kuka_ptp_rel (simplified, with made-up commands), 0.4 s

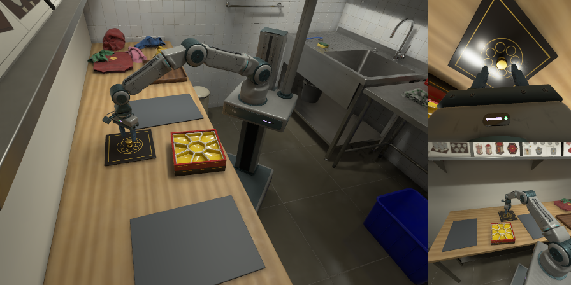R joints 38 64 0 55 -1 60 -36, 598 -420 69, 0 -1 -100, -3 -100 1, 52. Torso joints 602. Base. Camera 1237 287 802, -71 -30 -64, -44 90 6

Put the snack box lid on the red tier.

PTP_REL {A1 0.13, A2 1.20, A3 -0.06, A4 -2.17, A5 0.17, A6 1.32, A7 0.36}
